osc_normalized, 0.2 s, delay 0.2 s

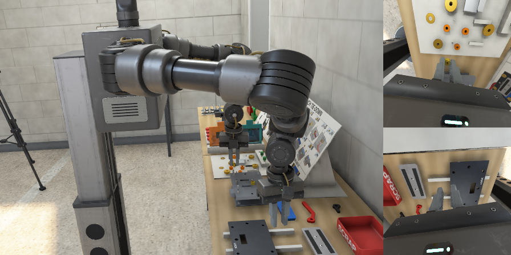R 438 -279 95, 0 0 -100, -98 -19 0, 19. L 374 175 63, 0 0 -100, 99 -16 0, 13. Base. Camera 232 -1069 637, -1 95 -32, 100 -1 -6

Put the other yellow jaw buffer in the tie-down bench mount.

[0.000, 0.000, 0.000, 0.000, 0.000, 0.000, 0.65, 0.106, -0.300, 0.034, 0.003, -0.001, 0.089, 1.00, 0.000, 0.000, 0.000]
